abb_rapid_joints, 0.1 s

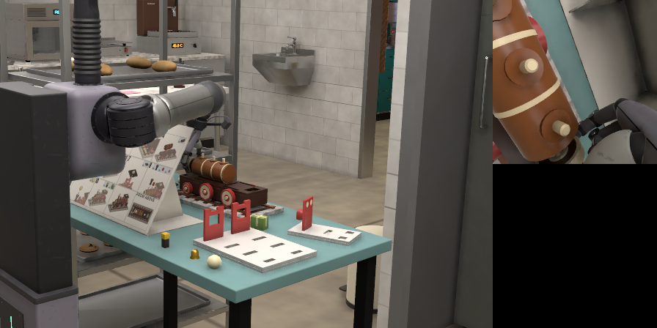R joints 98 -10 71 51 -54 -75 -139, 504 192 106, 42 34 -84, -89 -6 -46, 28, tips 13 11 105, 13 65 105, 5 38 53, -9 35 48. Torso joints 829. Base. Camera -837 -1593 615, 64 73 -22, 76 -65 2
MoveAbsJ [97.6,-10.3,71.4,51.2,-53.8,-74.5,-139.0], vmax, fine, tool0;
g_MoveTo 27.6;
Set_thumb [12.6,11.1,104.6];
Set_index [12.5,64.8,105.3];
Set_middle [5.3,37.7,53.0];
Set_ring [-8.7,35.5,47.7];
Set_torso [828.9];
Set_base [0.0,0.0,0.0];

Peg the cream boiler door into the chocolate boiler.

MoveAbsJ [97.8,-9.2,71.7,52.8,-53.7,-74.1,-139.8], vmax, fine, tool0;
g_MoveTo 12.1;
Set_thumb [13.5,23.8,103.4];
Set_index [13.5,53.2,103.2];
Set_middle [5.4,37.8,53.0];
Set_ring [-8.7,34.7,48.3];
Set_base [0.0,0.1,0.0];
